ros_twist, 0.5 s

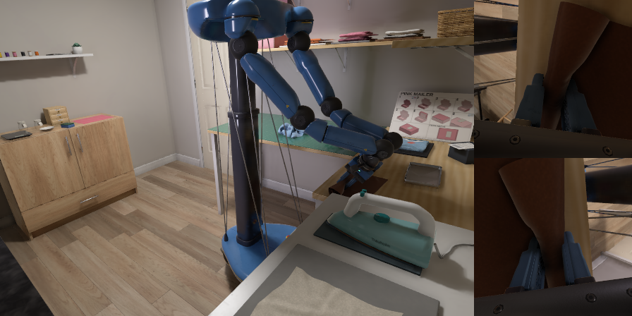R 447 -37 825, -60 -1 -80, -80 0 60, 25. L 450 82 825, -60 0 -80, 80 -1 -60, 25. Base. Camera 831 -1129 1380, -63 69 -36, 76 65 -6

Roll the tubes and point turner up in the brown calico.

right_twist: {linear: {x: 0.013, y: 0.000, z: 0.004}, angular: {x: 0.00, y: 0.06, z: 0.01}}
right_gripper: {position: 0.040}
left_twist: {linear: {x: 0.013, y: 0.001, z: 0.004}, angular: {x: 0.00, y: 0.06, z: 0.01}}
left_gripper: {position: 0.040}
cmd_vel: {linear: {x: -0.001, y: 0.000}, angular: {z: 0.000}}
